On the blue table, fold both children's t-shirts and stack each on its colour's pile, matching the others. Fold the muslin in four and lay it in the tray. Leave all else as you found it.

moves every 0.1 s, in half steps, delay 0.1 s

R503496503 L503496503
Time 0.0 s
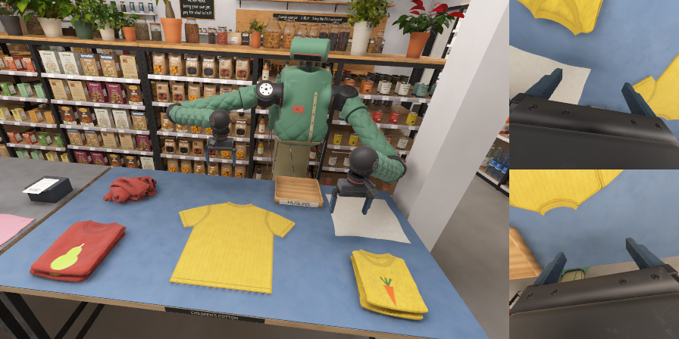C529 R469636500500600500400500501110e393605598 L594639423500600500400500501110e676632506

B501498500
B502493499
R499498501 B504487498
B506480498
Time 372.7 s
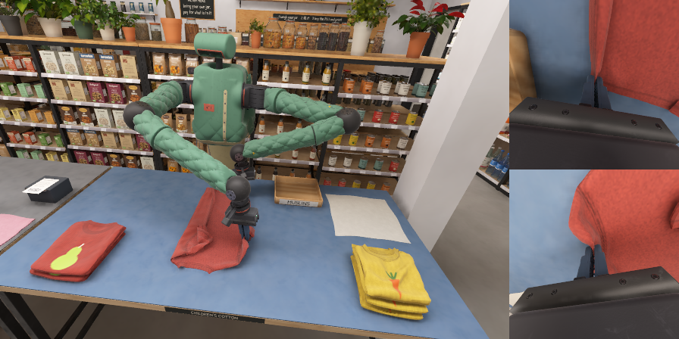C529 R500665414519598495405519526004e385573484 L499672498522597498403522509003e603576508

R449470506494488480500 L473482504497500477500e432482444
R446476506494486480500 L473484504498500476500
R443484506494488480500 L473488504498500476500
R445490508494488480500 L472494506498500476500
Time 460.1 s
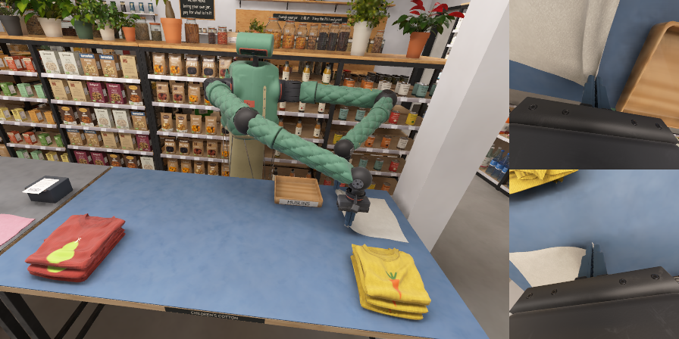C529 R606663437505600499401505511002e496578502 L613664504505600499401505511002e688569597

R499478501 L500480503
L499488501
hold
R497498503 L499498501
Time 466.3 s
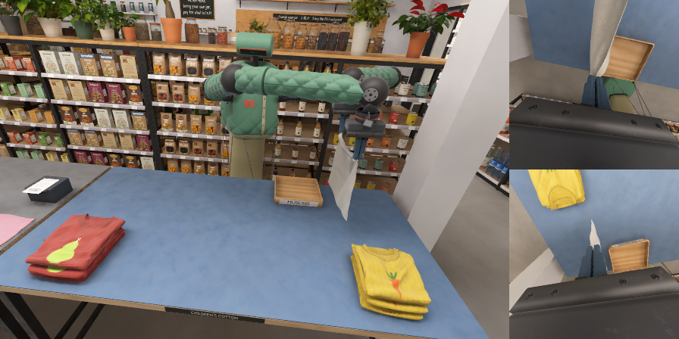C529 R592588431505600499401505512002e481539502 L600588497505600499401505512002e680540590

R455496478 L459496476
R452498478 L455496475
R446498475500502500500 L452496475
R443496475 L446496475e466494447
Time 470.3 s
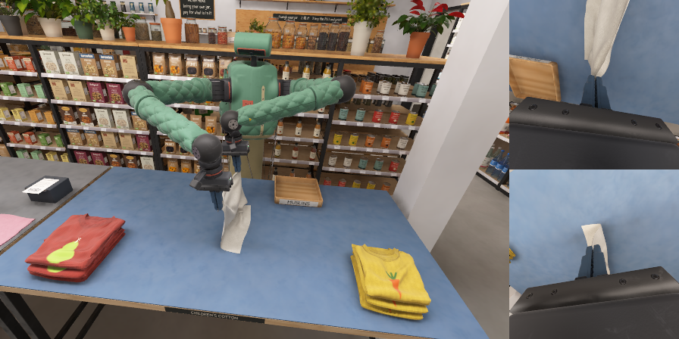C529 R475632410513599497403514518002e383559507 L488632476513599497403514518002e594547520

R451534510 L451536510500500503500
R452534512 L452534512e449534483
R449536512500500503500 L451534510500500503500e443534483
R451532510 L449532512e445538485
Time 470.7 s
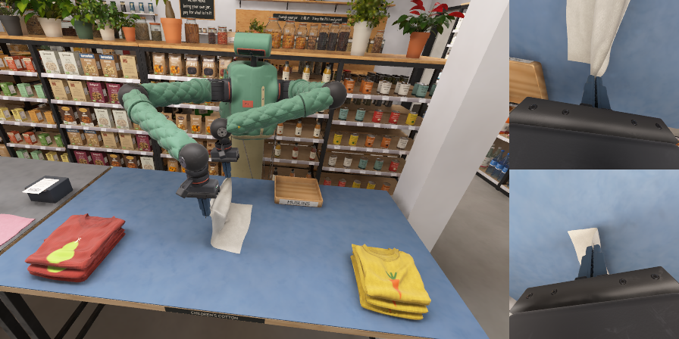C529 R464640412513599498403513518002e376563510 L477640477512599498402513518002e585552517

R449530512500500503500 L451534513500500503500e446540486
R448530513 L449532512
R449530515500500503500 L448530513500500503500
R449530515 L449528515
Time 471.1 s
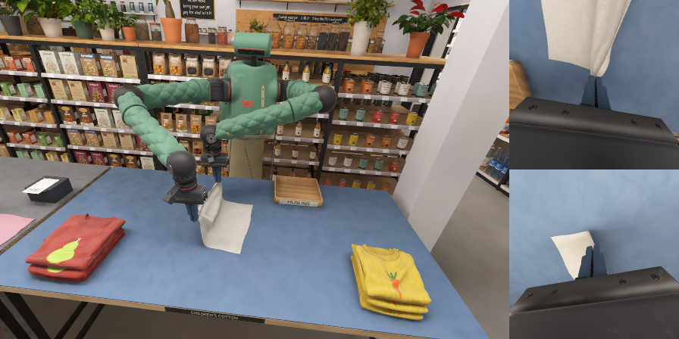C529 R453648414511599498402511518002e369566514 L465648479511599498402511518002e575558515

R453526513 L452526515
R456522513 L456524513500500503500
R460520512500500503500 L460522512e453530496
R465518510 L468518510
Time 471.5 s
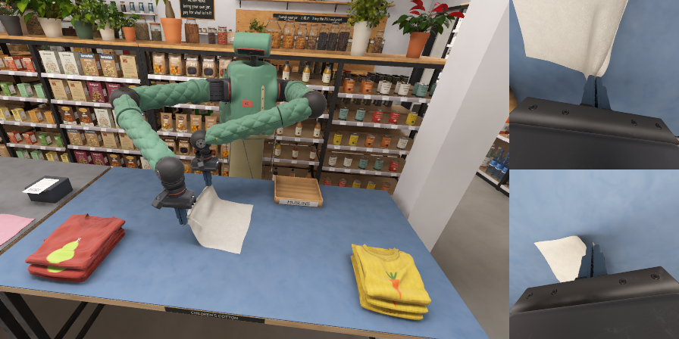C529 R444654416510599498402511518002e364568517 L456654481510600498402510518002e568562514

R470514510e500510500 L470514510
R473512510 L472512509
R477506509 L477508509
R482504507501500501500 L482506507500500503500
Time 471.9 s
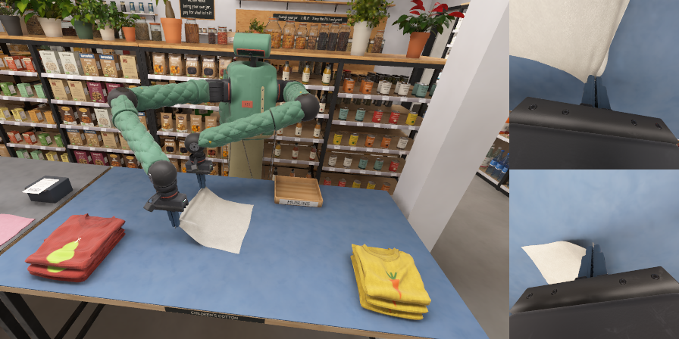C529 R436658418509600498402510518002e360569521 L448658483509600498402510518002e560566514

R489502506 L486504506
R493502504 L493502504
R496500504 L496500504
hold
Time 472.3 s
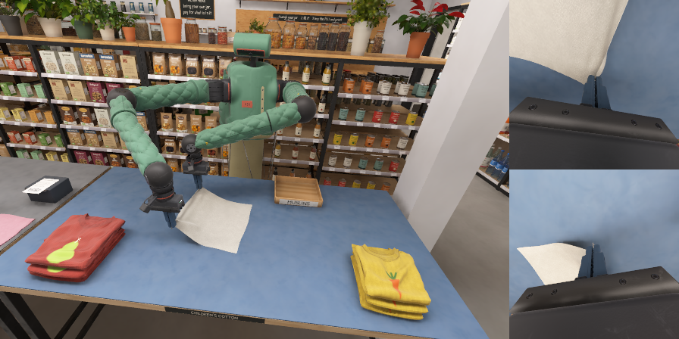C529 R433660419509600499402509518002e359570521 L445660484508600498402508518002e558567514

hold
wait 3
R504496501 L504496501
R507496501 L506496503
hold
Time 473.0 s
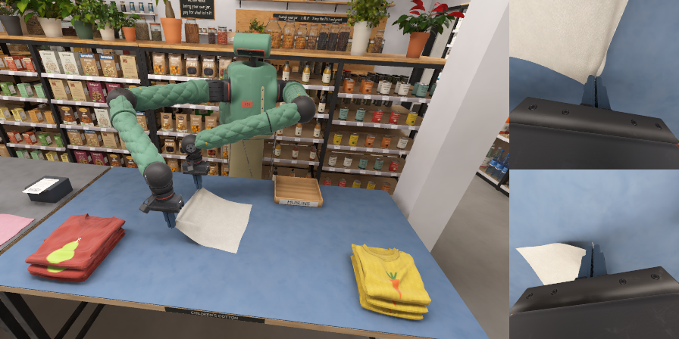C529 R433660419509600499402509518002e359570521 L445660484508600498402508518002e559567514

hold
hold
R503492503499500501500 L504496501
R507490501500500503500 L507492501500500503500
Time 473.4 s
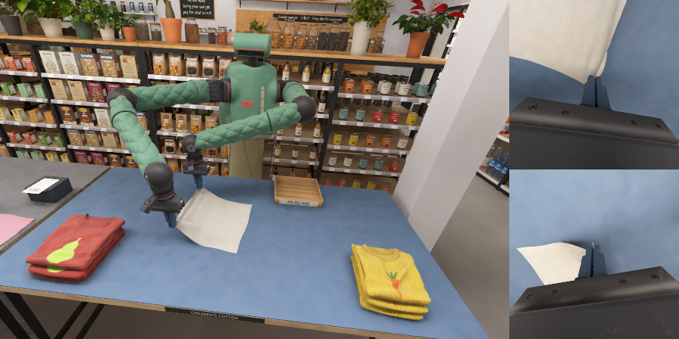C529 R433659419508600498402509518002e359569521 L445660484508600498402508518002e559567514

R514486500500500506500 L513486501501500504500
R520482500501500507500 L520482500501500507500e518506498
R525478500501500510500 L527480498501500510500e534504500
R530476498502500513500 L531478500502500513500
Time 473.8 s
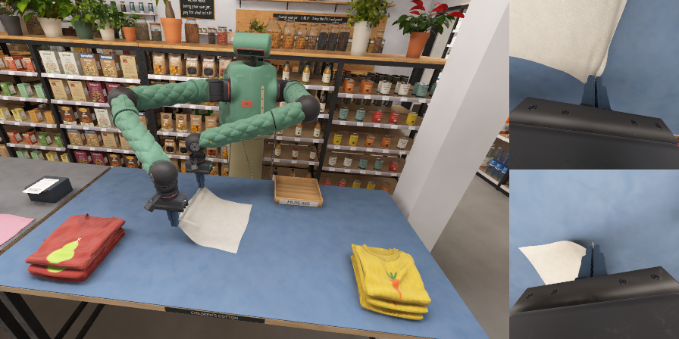C529 R436657418505600499402505518002e362568519 L448657483504600499402504518002e563566514

R535482498503500514500 L537482500503500514500
R540484497503500514500 L540484497503500514500
R541488495503502514500 L541490495503500514500
R541490495502500516500 L542492497503500514500
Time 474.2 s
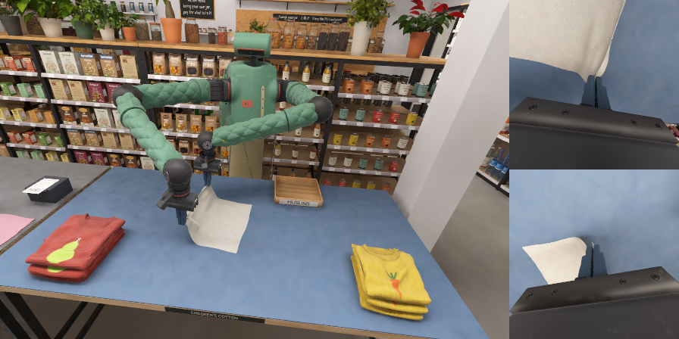C529 R444654417495600501402495518002e370565514 L456654482494600501402494518002e576567514

R542490497502500516500 L544492498503500514500
R545490497503500514500 L544492498503500514500e554524508
R544492495503500514500 L542492497503500514500
R544494495503500514500 L544494495503500514500
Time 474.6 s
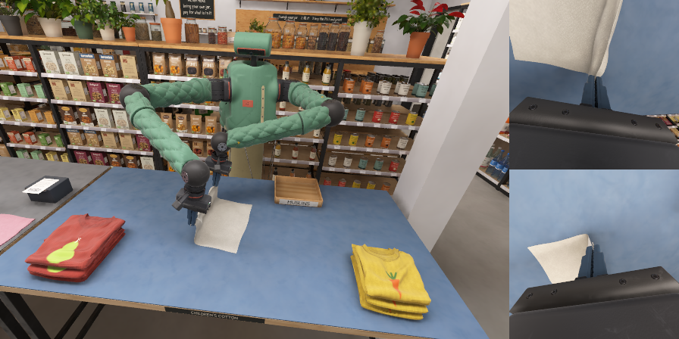C529 R453653416484599503403484518002e380562508 L465653481484599503403483518002e590570516

R544496495502500513500 L544498495503500514500
R542494494502500513500 L542496497502500513500
R541498495503500514500 L542498497502500513500
R541504495502500516500 L542504497503500514500e548534517
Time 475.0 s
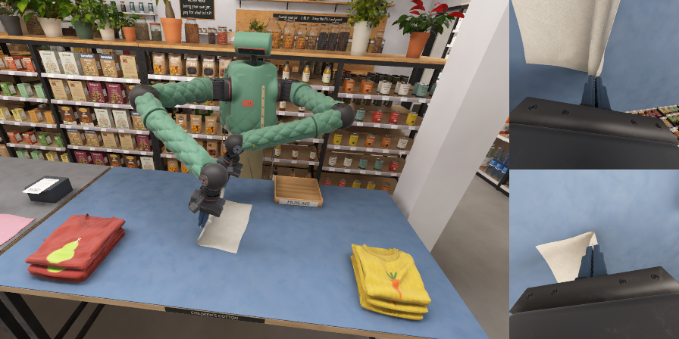C529 R462653414474596505405474518002e392561502 L474653480474596505405473518002e604574520

R541510495502500516500 L541510495503500514500
R541514495503500514500 L541514495503500514500
R538516495503500514500e583524475 L537518497503500514500
R538520495502500513500e585526477 L537522497503500514500
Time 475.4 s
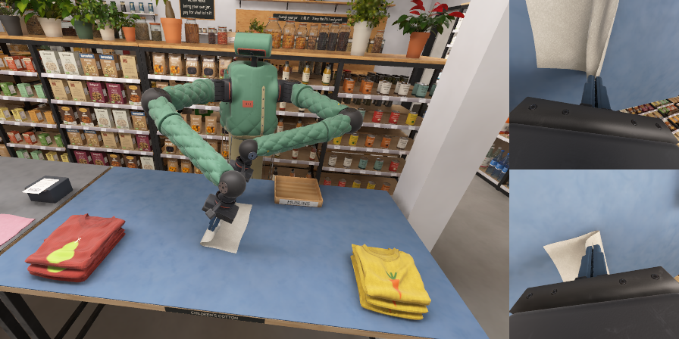C529 R472656412463593507409462517002e409563497 L484657478463593507409462517002e618582525

R535522495502500516500 L537524497503500514500
R532522496502500516500 L535524498503500514500
R534524497502500513500 L531524497502500513500
R531526497501500510500 L531526497501500510500
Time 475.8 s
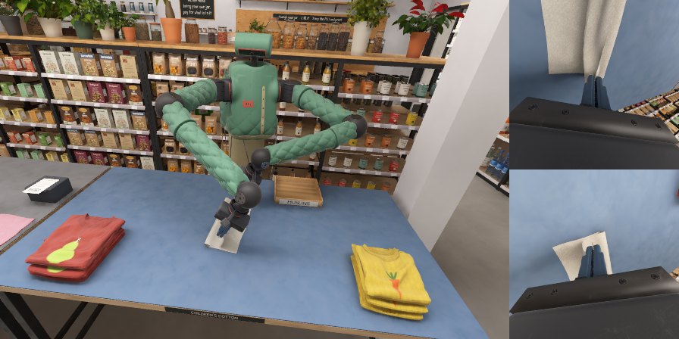C529 R479662411454588509413453517002e423567494 L492662477454588509413453516002e627591531

R525528497500498508500 L527528498501500510500
R523528497500498508500 L524528498501500510500e517540517
R518520498501500507500 L518522498501500507500
R516516501501500507500 L516518498501500504500
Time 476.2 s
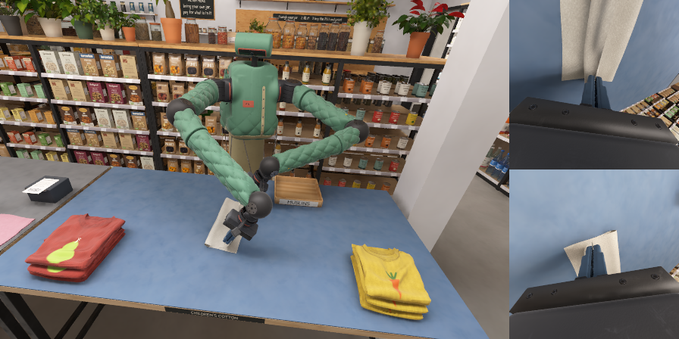C529 R485668410448585510416447516002e433572492 L497669476448585510417447516002e632597535

R508512500 L510512501500500503500
R507506501 L504506501
hold
L500498503
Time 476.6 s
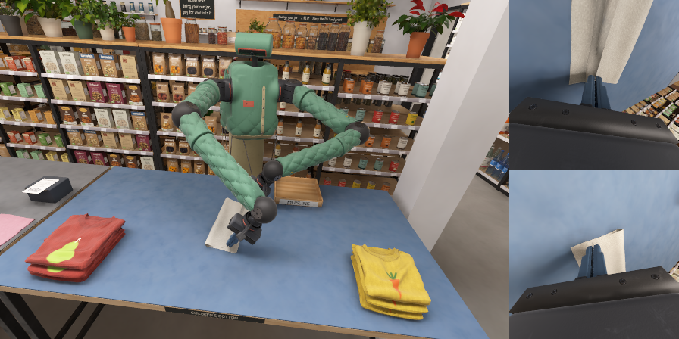C529 R486671410447584510417446515002e436574492 L498671476447584510417446516002e633600536

hold
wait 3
R497498503
L497498503
hold
